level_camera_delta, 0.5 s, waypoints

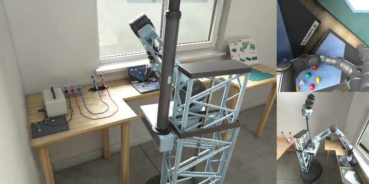R 147 747 1666, 6 100 -3, 87 -7 -50, 8, tips 0 -17 158, 30 95 176, 0 14 160, -30 96 176. Base. Camera 773, 1 46 89, 100 -3 0

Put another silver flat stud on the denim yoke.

R501501498500500500492t500501500i500500500m500499500r500500500 B500500500
